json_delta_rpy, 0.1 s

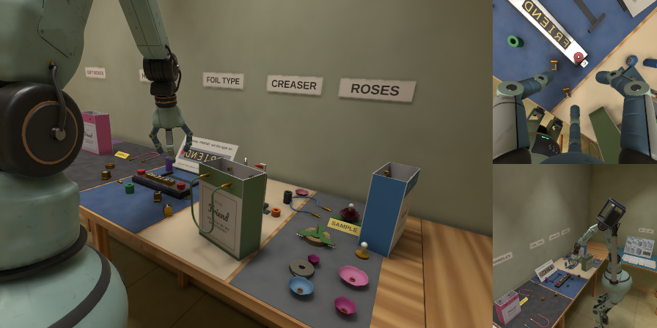R 401 170 171, 18 7 -98, 24 -97 -2, 73, tips 0 -45 146, 39 22 146, -38 22 146. Base. Camera -151 -429 396, 82 49 -31, 53 -85 5

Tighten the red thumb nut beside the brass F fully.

{"done": true}
